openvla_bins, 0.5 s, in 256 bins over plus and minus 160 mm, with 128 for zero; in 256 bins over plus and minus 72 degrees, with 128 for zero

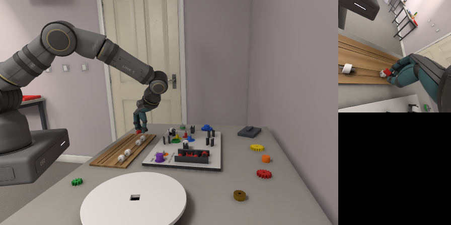R -108 69 825, 4 98 22, -67 -13 73, 9, tips 13 29 104, 20 50 105, 5 50 105. Base. Camera 319, -5 -97 -22

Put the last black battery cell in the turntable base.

170 134 93 131 207 146 0 128 128 128 128 128 128 128 128 128 128 128 128
